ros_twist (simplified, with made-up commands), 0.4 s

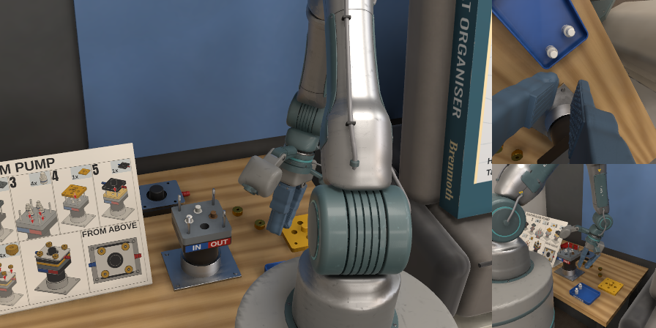R 398 -20 142, -22 28 -94, -60 72 35, 18. Base. Camera -619 366 1086, 77 -24 -59, -26 -96 5

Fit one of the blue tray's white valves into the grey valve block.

twist: {linear: {x: -0.016, y: -0.018, z: -0.154}, angular: {x: 0.00, y: -0.01, z: 0.16}}
gripper: {position: 0.018}
cmd_vel: {linear: {x: 0.000, y: 0.000}, angular: {z: 0.000}}
